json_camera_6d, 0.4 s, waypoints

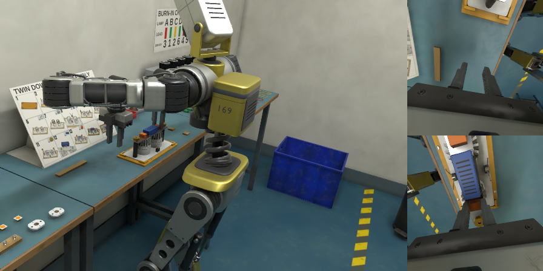R -194 -44 1630, -13 92 38, -90 -27 35, 24. L -318 22 1379, -13 92 38, 89 28 -36, 33. Base. Camera 713, 13 -91 -38
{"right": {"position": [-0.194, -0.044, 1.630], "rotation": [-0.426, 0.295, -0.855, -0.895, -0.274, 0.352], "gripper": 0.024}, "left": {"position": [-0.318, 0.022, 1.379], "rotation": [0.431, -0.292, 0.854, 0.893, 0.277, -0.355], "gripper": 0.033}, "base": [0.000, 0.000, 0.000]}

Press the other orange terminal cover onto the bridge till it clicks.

{"right": {"position": [-0.194, -0.042, 1.631], "rotation": [-0.426, 0.295, -0.855, -0.895, -0.274, 0.351], "gripper": 0.000}, "left": {"position": [-0.318, 0.022, 1.379], "rotation": [0.431, -0.292, 0.854, 0.893, 0.277, -0.356], "gripper": 0.033}, "base": [0.000, 0.000, 0.000]}
